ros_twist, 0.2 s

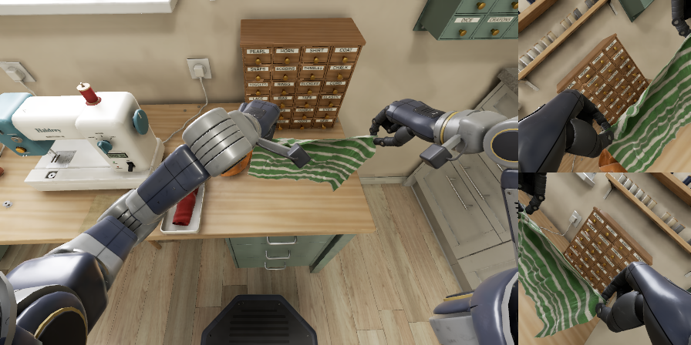R 463 -265 525, 30 13 -95, 86 40 32, 0, tips 16 41 122, 17 54 123, 7 45 63, -10 43 56, -22 42 51. L 462 -21 526, 30 -10 -95, -89 33 -32, 0, tips 16 -41 123, 16 -56 124, 6 -45 63, -10 -43 56, -22 -42 51. Base. Head 0 55. Camera 105 -1 904, 57 0 -82, 0 -100 0

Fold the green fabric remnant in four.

right_twist: {linear: {x: 0.009, y: -0.005, z: 0.059}, angular: {x: 0.04, y: -0.06, z: 0.00}}
right_gripper: {position: 0.000}
right_thumb: {thumb_x: 0.000, thumb_y: 0.000, thumb_z: 0.000}
right_index: {index_x: 0.000, index_y: 0.000, index_z: 0.000}
right_middle: {middle_x: 0.000, middle_y: 0.000, middle_z: 0.000}
right_ring: {ring_x: 0.000, ring_y: 0.000, ring_z: 0.000}
right_little: {little_x: 0.000, little_y: 0.000, little_z: 0.000}
left_twist: {linear: {x: 0.013, y: 0.005, z: 0.063}, angular: {x: -0.02, y: -0.05, z: 0.00}}
left_gripper: {position: 0.000}
left_thumb: {thumb_x: 0.000, thumb_y: 0.000, thumb_z: 0.000}
left_index: {index_x: 0.000, index_y: 0.000, index_z: 0.000}
left_middle: {middle_x: 0.000, middle_y: 0.000, middle_z: 0.000}
left_ring: {ring_x: 0.000, ring_y: 0.000, ring_z: 0.000}
left_little: {little_x: 0.000, little_y: 0.000, little_z: 0.000}
cmd_vel: {linear: {x: 0.000, y: 0.000}, angular: {z: 0.00}}
head: {pan: 0.00, tilt: 0.00}
